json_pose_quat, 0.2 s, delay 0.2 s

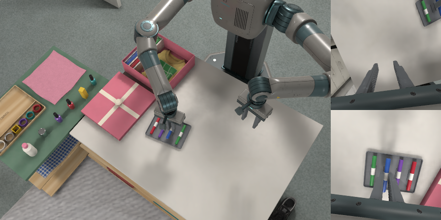R 712 41 49, 0 0 -100, 18 -98 0, 13. L 558 339 212, 0 0 -100, -15 -99 0, 46. Base. Camera 1190 505 1527, -32 -33 -89, -59 80 -8
{"right": {"position": [0.712, 0.041, 0.049], "rotation": [0.000, -0.996, -0.092, -0.002], "gripper": 0.013}, "left": {"position": [0.558, 0.339, 0.212], "rotation": [0.002, -0.997, 0.075, 0.001], "gripper": 0.046}, "base": [0.000, 0.000, 0.000]}

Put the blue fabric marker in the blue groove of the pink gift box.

{"right": {"position": [0.698, 0.014, 0.107], "rotation": [0.000, -0.997, -0.077, 0.003], "gripper": 0.009}}
